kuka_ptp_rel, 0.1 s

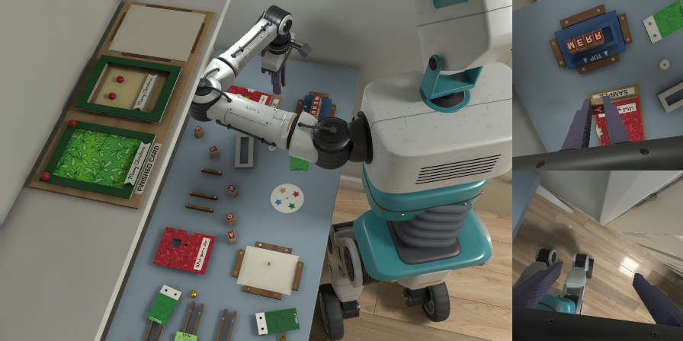R joints -13 130 45 127 -44 85 -125, 293 -229 271, 0 0 -100, 0 -100 0, 128. L joints 94 60 -93 109 92 -89 -75, 437 289 88, 1 0 -100, -84 55 -1, 21. Torso joints 313. Base. Camera -575 452 1313, 52 -3 -86, -16 -99 -6

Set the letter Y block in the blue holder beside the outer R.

R: PTP_REL {A1 0.04, A2 0.05, A3 0.05, A4 0.03, A5 0.05, A6 0.00, A7 0.05}
L: PTP_REL {A1 -0.29, A2 0.45, A3 0.46, A4 2.53, A5 0.03, A6 -0.02, A7 -6.38}
L: GRIP(0.0)
